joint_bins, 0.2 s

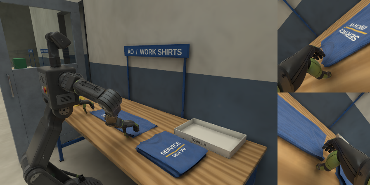R joints 58 80 -116 126 -32 -50 114, 366 -317 37, 33 0 -95, 94 5 32, 58, tips 15 7 125, 21 81 125, 4 80 125, -13 81 121, -27 83 109. L joints 29 81 -89 129 -32 -54 112, 343 314 37, 32 1 -95, -95 -3 -32, 60, tips 15 -6 124, 21 -80 125, 4 -81 125, -13 -81 122, -28 -83 109. Torso joints 473. Base. Camera -262 -1179 619, 61 75 -26, 77 -64 -3

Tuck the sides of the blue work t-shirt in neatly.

145 139 134 139 172 144 89 143 128 133 128 128 128 128 128 128 128 128 128 128 128 128 128 142 139 136 140 170 142 95 145 129 123 128 128 128 128 128 128 128 128 128 128 128 128 128 128 128 128 128
